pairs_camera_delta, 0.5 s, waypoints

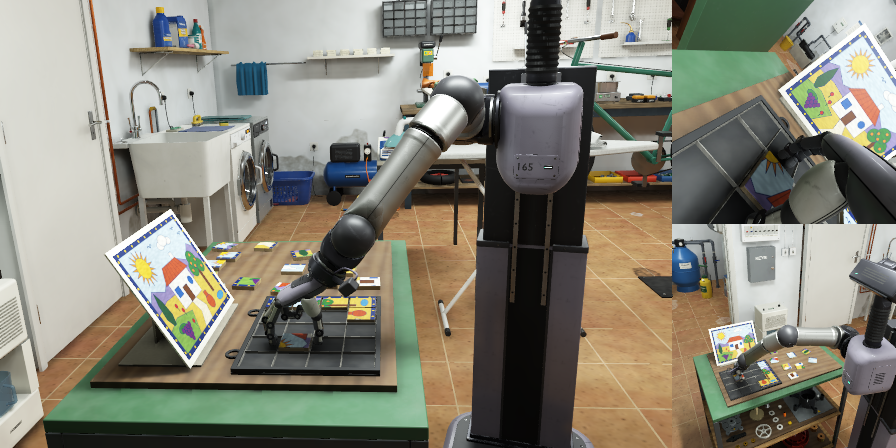R -67 190 944, 2 96 29, -100 -1 8, 63, tips 13 2 105, 20 77 105, 5 77 105, -8 34 55. Base. Camera 1266, -4 -96 -27

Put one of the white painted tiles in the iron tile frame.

position x=+6 y=-44 z=+30 rotation rx=-0.1 ry=+0.8 rz=+0.0 grip=+1 thumb thumb_x=+0 thumb_y=-1 thumb_z=+0 index index_x=+0 index_y=+0 index_z=+0 middle middle_x=+0 middle_y=+0 middle_z=+0 ring ring_x=+0 ring_y=+0 ring_z=+0 | base forward=+0 left=+0 turn_left=+0.0
